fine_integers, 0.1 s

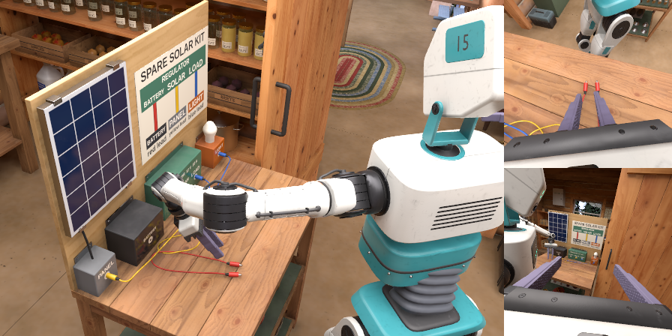R 275 -281 441, 44 88 -15, 89 -45 0, 128. L 230 495 80, -11 -51 -86, -98 21 0, 30. Base. Camera -689 736 1061, 76 -27 -59, -28 -96 7
27469,-28116,44084,-16759,-10332,-14459,12800,23015,49465,7971,16804,-20861,4707,2955,0,0,0

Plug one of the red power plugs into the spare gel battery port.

27492,-28110,44084,-16763,-10333,-14456,12800,21054,50102,7327,15477,-21697,4344,2955,2,-1,0
